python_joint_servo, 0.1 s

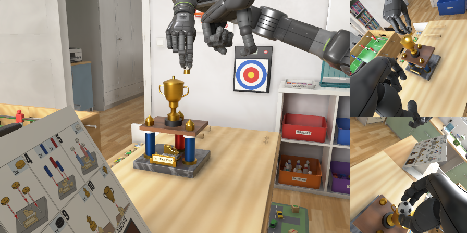R joints 129 54 -104 74 135 -85 -57, 522 -296 1048, -1 0 -100, 19 98 0, 22, tips 14 26 124, 24 63 126, 6 63 125, -10 42 56, -22 42 51. L joints 116 24 -74 94 105 -73 19, 450 -43 1079, -12 -7 -99, -50 87 0, 28, tips 16 -17 107, 16 -76 108, 6 -44 74, -10 -40 66, -21 -39 60. Torso joints 189. Base. Camera 596 604 1125, -4 -97 -25, -100 5 0
right.servo_j([2.252, 0.949, -1.815, 1.290, 2.365, -1.491, -0.993])
right.gripper.move(0.022)
right.move_thumb(0.014, 0.026, 0.124)
right.move_index(0.024, 0.063, 0.126)
right.move_middle(0.006, 0.063, 0.125)
right.move_ring(-0.010, 0.042, 0.056)
right.move_little(-0.022, 0.042, 0.051)
left.servo_j([2.026, 0.418, -1.292, 1.647, 1.831, -1.275, 0.324])
left.gripper.move(0.028)
left.move_thumb(0.016, -0.017, 0.107)
left.move_index(0.016, -0.076, 0.108)
left.move_middle(0.006, -0.044, 0.074)
left.move_ring(-0.010, -0.040, 0.066)
left.move_little(-0.021, -0.039, 0.060)
torso.move(0.189)
base.move(0.000, 0.000, 0.000)

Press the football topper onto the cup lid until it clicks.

right.servo_j([2.231, 0.837, -1.819, 1.098, 2.387, -1.534, -1.066])
right.gripper.move(0.007)
right.move_thumb(0.018, 0.056, 0.114)
right.move_index(0.021, 0.046, 0.121)
right.move_middle(0.005, 0.051, 0.120)
right.move_ring(-0.011, 0.042, 0.056)
right.move_little(-0.021, 0.042, 0.051)
left.servo_j([2.027, 0.417, -1.291, 1.648, 1.832, -1.275, 0.326])
left.gripper.move(0.027)
